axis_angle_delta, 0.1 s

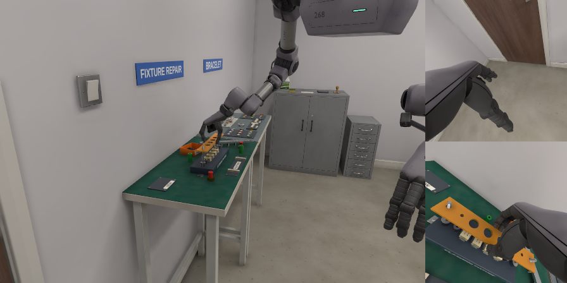R 199 -456 106, 0 -1 -100, 57 -82 1, 38, tips 15 21 124, 23 74 126, 5 74 125, -12 42 56, -28 40 51. L 381 348 206, 0 0 -100, -100 0 0, 96, tips 15 12 123, 26 -105 124, 5 -106 125, -16 -106 122, -40 -102 103. Base. Camera 924 469 476, -59 -75 -30, -79 62 1

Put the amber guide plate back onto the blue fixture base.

right position: 0.0 0.0 -0.2; gripper: 2.3; thumb: 0.2 2.6 -0.7; index: -0.1 -1.5 -0.3; middle: 0.0 -1.4 -0.4; ring: 0.0 0.0 0.0; little: 0.0 -0.1 0.1
left position: 0.0 0.0 0.0
base: 0.0 0.0 0.0
